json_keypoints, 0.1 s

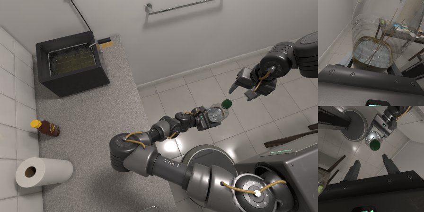R 366 67 361, 0 0 -100, 69 72 0, 65. L 359 94 127, -5 -94 -34, -100 6 1, 78. Camera 218 468 915, 34 -14 -93, -33 -94 2
{"right": {"points": [366.3, 66.2, 481.1, 336.7, 36.1, 361.0, 395.7, 97.5, 361.3]}, "left": {"points": [365.8, 206.1, 167.8, 310.6, 96.3, 127.0, 408.0, 90.8, 126.4]}}

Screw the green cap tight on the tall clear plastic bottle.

{"right": {"points": [365.3, 66.5, 481.3, 335.8, 36.5, 361.2, 394.8, 97.8, 361.5]}, "left": {"points": [370.7, 178.3, 165.8, 319.3, 68.5, 125.1, 407.1, 62.8, 125.0]}}
